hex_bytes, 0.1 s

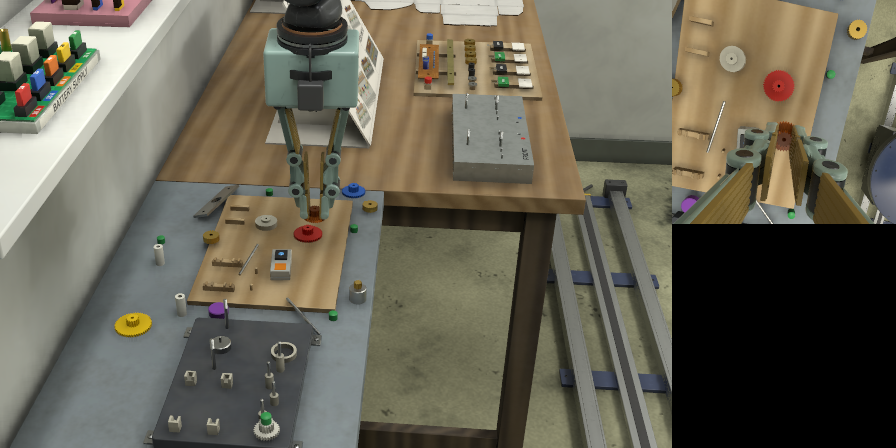R -33 656 1115, 0 100 3, 100 1 -4, 14. Base. Camera 759, 0 53 85, 100 0 0

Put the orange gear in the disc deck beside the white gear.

6AC7CE7C080780F7D3FFC800800800
